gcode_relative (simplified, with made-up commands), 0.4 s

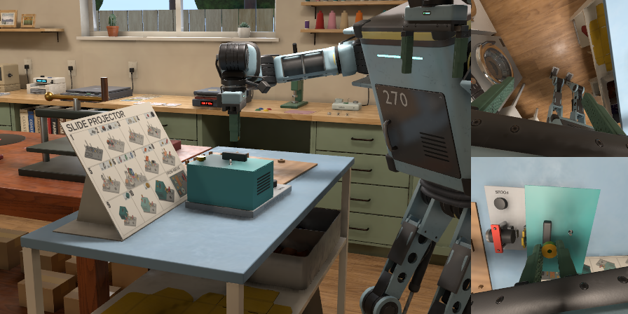R 513 -204 994, -1 0 -100, 57 82 -1, 22. L 333 313 1198, 0 0 -100, 15 -99 0, 110. Base. Camera 1175 1206 1282, -42 -88 -22, -90 43 0

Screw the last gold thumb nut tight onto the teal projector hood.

T1 G91 G1 X19.8 Y27.5 Z-23.4 A0.1 B-0.3 C9.7 S1.3
